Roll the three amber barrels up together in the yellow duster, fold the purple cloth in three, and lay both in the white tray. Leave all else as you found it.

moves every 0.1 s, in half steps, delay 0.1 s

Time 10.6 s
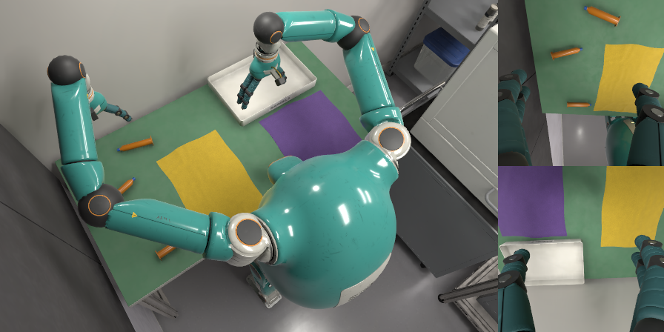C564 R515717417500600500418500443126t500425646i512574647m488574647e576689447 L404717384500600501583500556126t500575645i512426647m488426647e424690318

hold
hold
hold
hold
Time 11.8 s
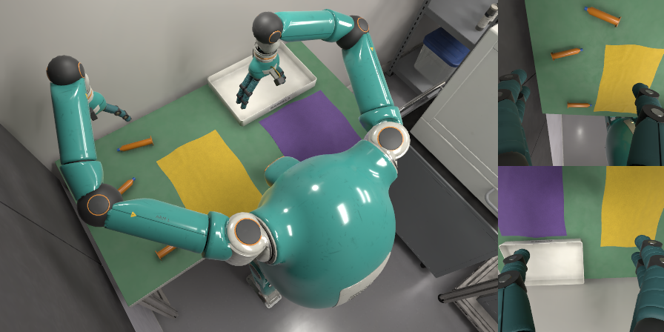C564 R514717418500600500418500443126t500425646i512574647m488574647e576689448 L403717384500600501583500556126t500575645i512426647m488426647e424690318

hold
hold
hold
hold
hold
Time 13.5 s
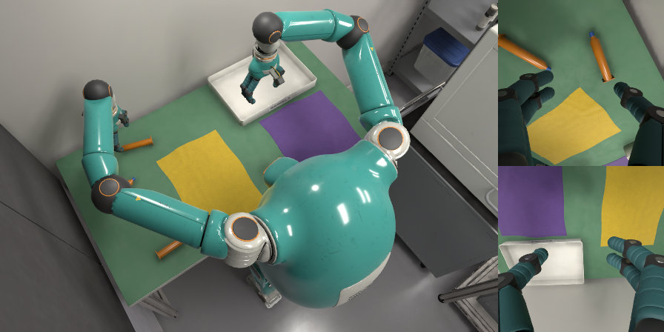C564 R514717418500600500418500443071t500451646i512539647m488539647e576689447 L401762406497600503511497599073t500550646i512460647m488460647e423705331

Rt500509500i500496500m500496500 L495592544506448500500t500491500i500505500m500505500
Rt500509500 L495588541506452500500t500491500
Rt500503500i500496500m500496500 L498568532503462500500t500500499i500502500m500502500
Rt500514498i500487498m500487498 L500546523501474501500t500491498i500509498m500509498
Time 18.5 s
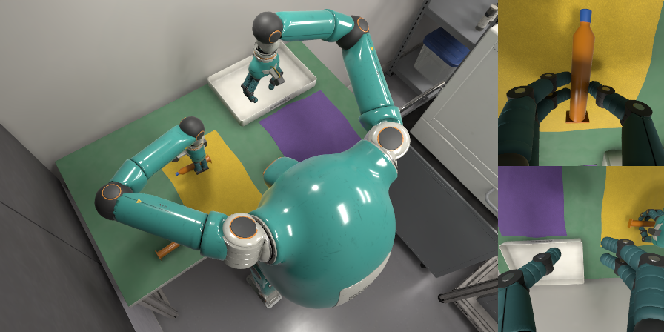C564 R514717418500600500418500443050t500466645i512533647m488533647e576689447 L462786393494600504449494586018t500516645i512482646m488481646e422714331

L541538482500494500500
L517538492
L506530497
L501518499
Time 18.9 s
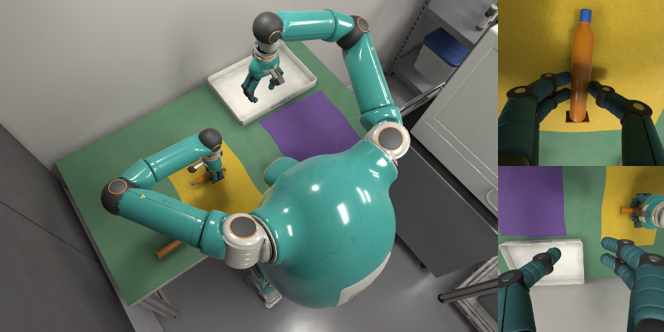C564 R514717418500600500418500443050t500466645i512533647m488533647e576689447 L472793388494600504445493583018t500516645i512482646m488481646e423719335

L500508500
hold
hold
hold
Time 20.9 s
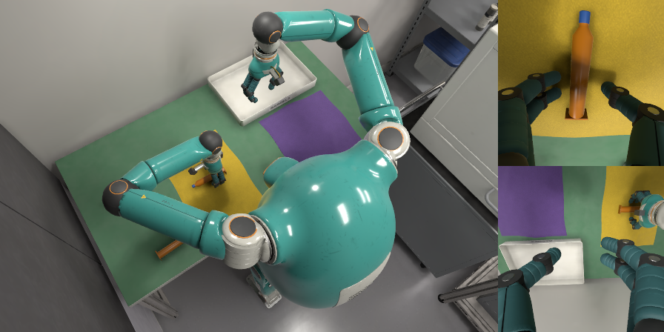C564 R514717418500600500418500443050t500466645i512533647m488533647e576689447 L473795388494600504445494583050t500534646i512467647m488467647e424721335

L499466496500506500500
L495458486499518499500
L488460473497538497500
L480470456496562499500
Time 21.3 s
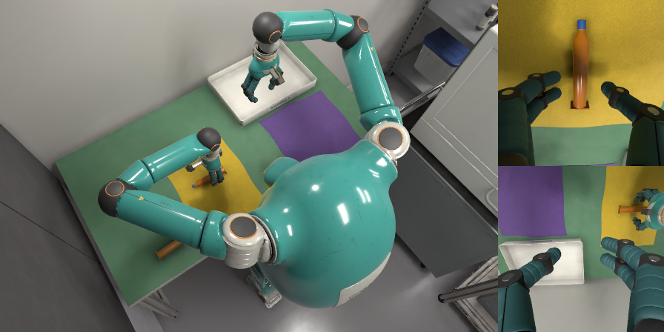C564 R514717418500600500418500443050t500466645i512533647m488533647e576689447 L472787386495600504453494588050t500534646i512467647m488467647e423717333

L474478444494578497500e484468435
L473482440494584497500e487468429
L473486440494586497500e492472428
L474488439494586497500
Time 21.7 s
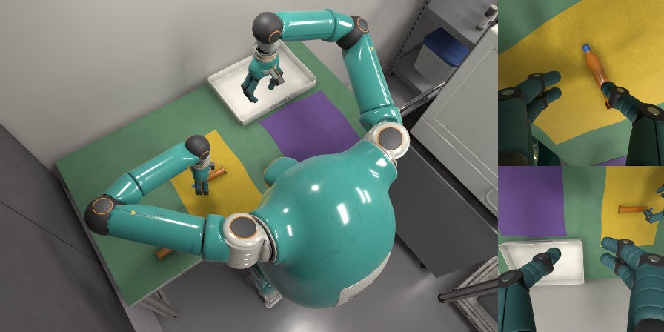C564 R514717418500600500418500443050t500466645i512533647m488533647e576689448 L466782374498600502508498600050t500534646i512467647m488467647e420710320

L476492440497586497500
L474496439499586499500
L474498439500586500500
L474500439500586500500
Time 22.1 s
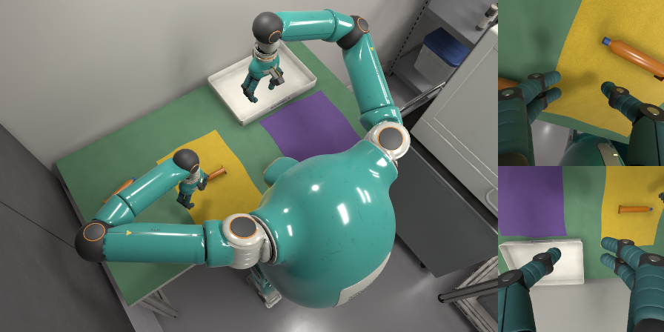C564 R514717418500600500418500443050t500466645i512533647m488533647e576689447 L461781361500600500565500576050t500534646i512467647m488467647e419706303

L478500449500572500500
L486500471500544500500
L493500487499524501500e500518480
L497502491497516500500e496546482
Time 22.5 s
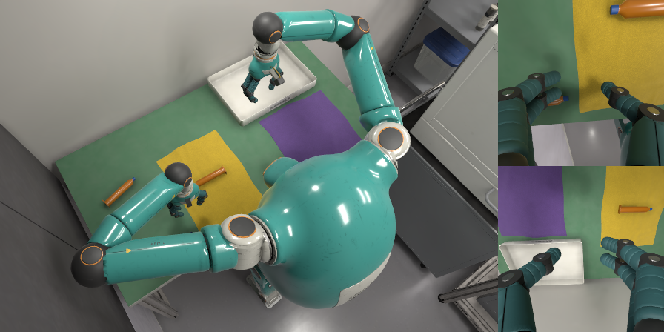C564 R514717418500600500418500443050t500466645i512533647m488533647e576689447 L457781352500600501592500540050t500534646i512467647m488467647e421702290

L496502490499514499500e498560474
L495498489500514500500e501552472
L493500487500514500500e503544477
L493500490501516501500e505538479
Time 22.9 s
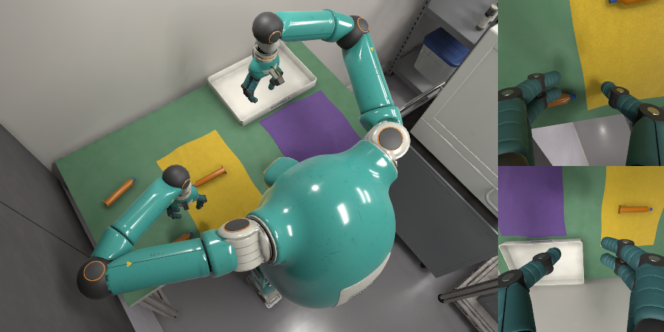C564 R514717418500600500418500443050t500466645i512533647m488533647e576689447 L456781350501600500595500530050t500534646i512467647m488467647e421713285

L496502490500516500500e505538482
L496500490500514500500e506536486
L495500489500514500500e506538483
L493500487500518500500e509550483
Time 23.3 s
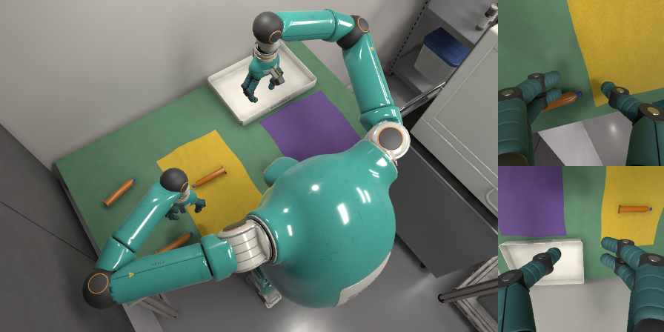C564 R514717418500600500418500443050t500466645i512533647m488533647e576688447 L455781348501600500598499519050t500534646i512467647m488467647e422720280

L493500484500524503500e514578483
L490500481500528503500e529632486
L489504477500530500500e547664499
L488504476499530499500e537600492
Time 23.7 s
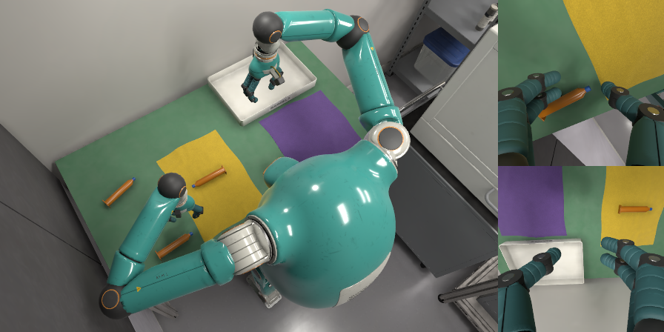C564 R514717418500600500418500443050t500466645i512533647m488533647e576689447 L453781344500600501600500500050t500534646i512467647m488467647e426738277

L488504479497530500500e509496472
L488502476499536501500e491404447
L489504474500536500500e491376445
L493502484500522500500e496420470
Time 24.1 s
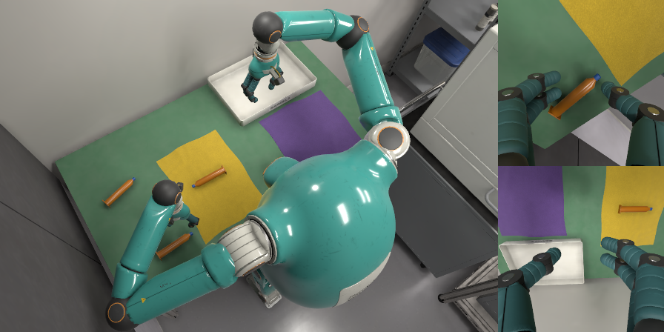C564 R514717418500600500418500443050t500466645i512533647m488533647e576688447 L451782339500600500597500476050t500534646i512467647m488467647e430742270

Le499474493
hold
hold
hold
L497500494500510500500
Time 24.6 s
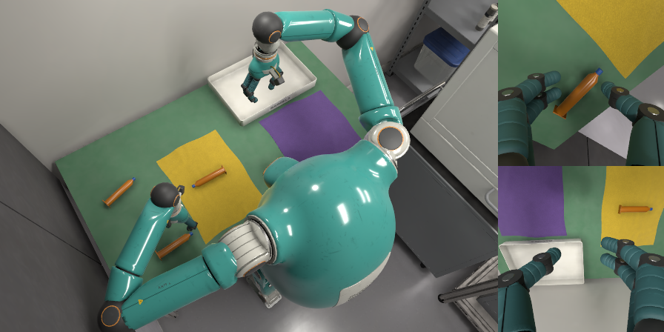C564 R514717418500600500418500443050t500466645i512533647m488533647e576689447 L450782338501600500595499470050t500534646i512467647m488467647e429732266

L493502484500524500500e509482478
L488504473500540500500e515454464
L488506464500552500500e521444452
L485504462501558501500
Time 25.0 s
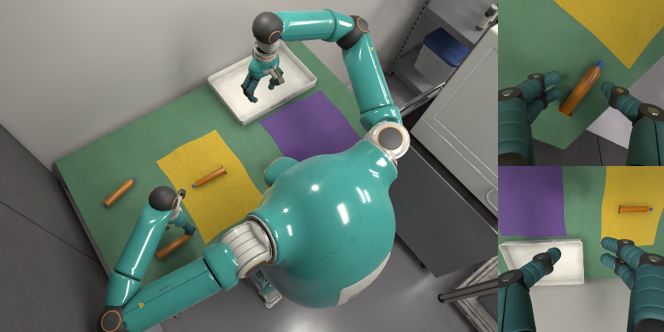C564 R514717418500600500418500443050t500466645i512533647m488533647e576689448 L449783334500600499589499454050t500534646i512467647m488467647e431727262

L485504462500558500500
L486504469500546500500
L491504479500532500500
L496502490500516500500
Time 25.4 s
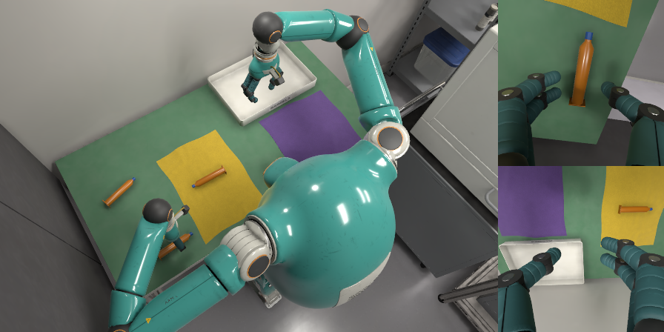C564 R514717418500600500418500443050t500466645i512533647m488533647e576689448 L446784327500600500564500424050t500534646i512467647m488467647e437726252

hold
hold
L500512500t500495500i500505500m500504500
L500524500m500505500
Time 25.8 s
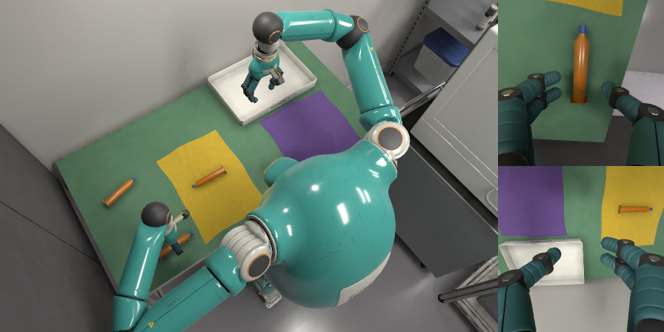C564 R514717418500600500418500443050t500466645i512533647m488533647e576689448 L445784325500600500559500419050t500534646i512467647m488467647e439727251

L501536501t500494500i500506500m500505500
L501544501t500494500i500506500m500505500
L500542500t500494500i500506500m500505500
L500532500t500494500i500506500m500505500
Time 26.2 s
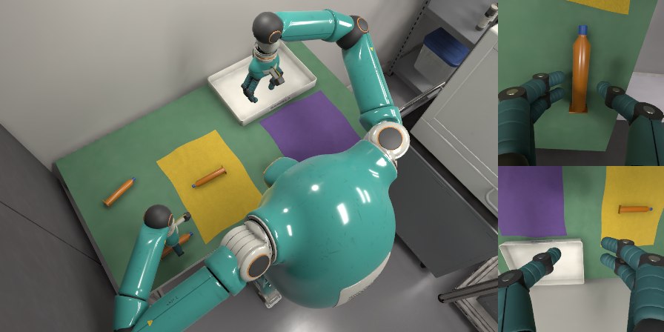C564 R514717418500600500418500443050t500466645i512533647m488533647e576689448 L445791326500600500559500419038t500528646i512473647m488472647e439729251

L500518500t500494500i500506500m500505500
L501508501t500494500i500506500m500505500
Lt500494500i500506500m500505500
L500500500t500494500i500506500m500505500
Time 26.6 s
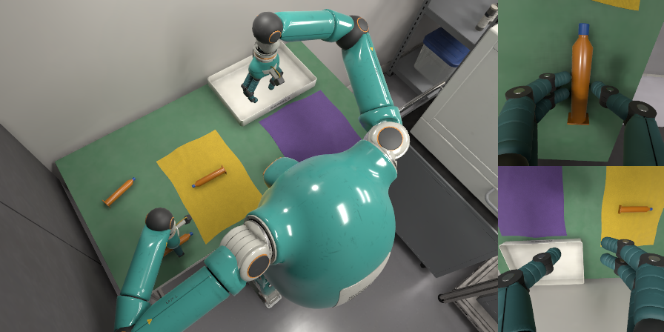C564 R514717418500600500418500443050t500466645i512533647m488533647e576689448 L445796326500600500559500419024t500520646i512481647m488478647e439731251

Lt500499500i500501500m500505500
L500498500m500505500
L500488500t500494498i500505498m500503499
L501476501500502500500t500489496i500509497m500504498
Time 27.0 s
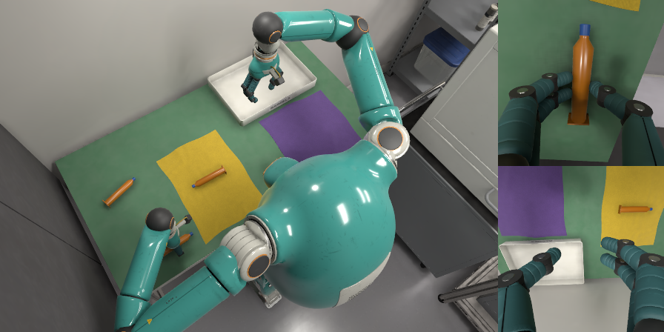C564 R514717418500600500418500443050t500466645i512533647m488533647e576689448 L445796326500600500559500419020t500519646i512482648m488482647e439731251

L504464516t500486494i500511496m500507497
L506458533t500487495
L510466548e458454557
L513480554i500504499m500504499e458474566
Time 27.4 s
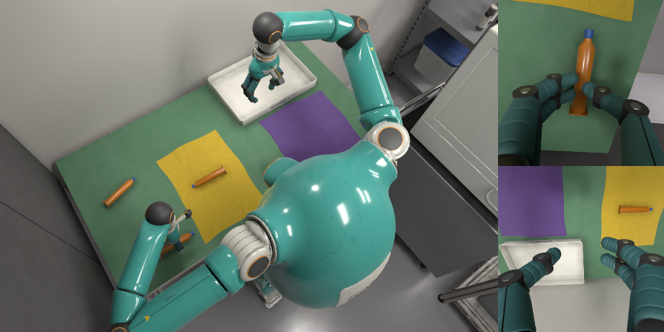C564 R514717418500600500418500443050t500466645i512533647m488533647e576689448 L446788329500600500558500419002t500508642i512491644m488488645e435727255

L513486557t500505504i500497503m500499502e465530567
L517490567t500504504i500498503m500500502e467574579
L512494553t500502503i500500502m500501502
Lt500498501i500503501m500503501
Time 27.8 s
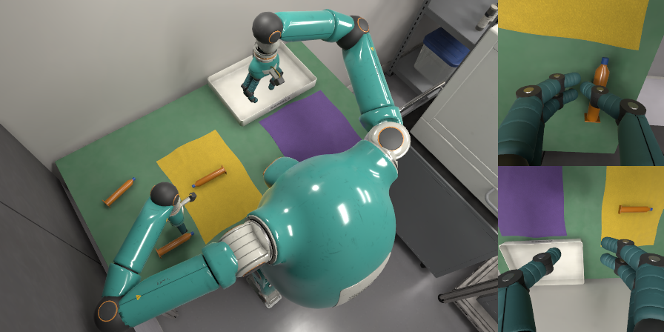C564 R514717418500600500418500443050t500466645i512533647m488533647e576689447 L449785342500600500558500419002t500509644i512491646m488489646e427731270

Lt500496500i500504500m500504500
Lt500499500i500501500m500502500
L499500496t500512500i500489500m500491500
L497500491501502499500t500521500i500480500m500482500
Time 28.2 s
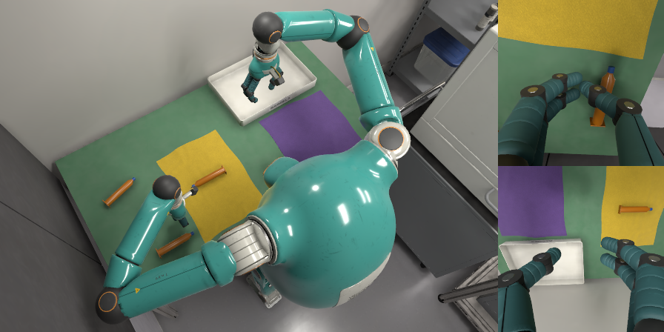C564 R514717418500600500418500443050t500466645i512533647m488533647e576689447 L450785344500600500558500419000t500506645i512494647m488492647e426733274

L496500482501502496500t500522500i500479500m500480500
L493502473503502494500i500485500
L491502467506502494500
L491502464506504494500m500497500
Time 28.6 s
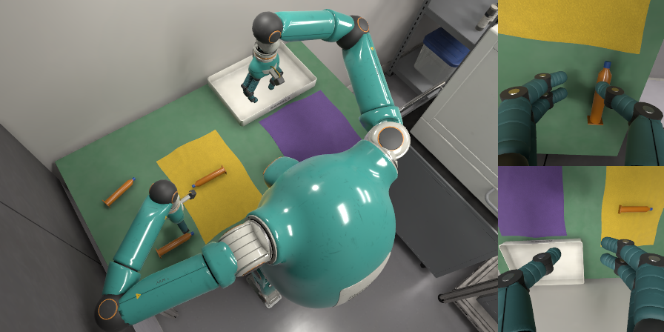C564 R514717418500600500418500443050t500466645i512533647m488533647e576689447 L449785341503600501557500418039t500529645i512473647m488473647e428729267

L491502464504504493500
L491502464504504493500
L491502464503502494500
L491502464503502494500
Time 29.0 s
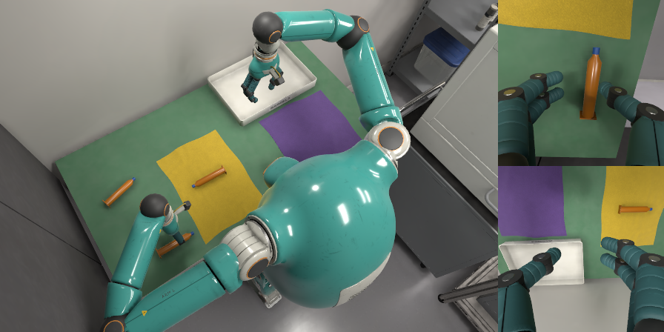C564 R514717418500600500418500443050t500466645i512533647m488533647e576689447 L447785333508600505555500416044t500531645i512470647m488471647e435726255

L492502472503502494500
L493502479503502497500
L496502487
L500500494
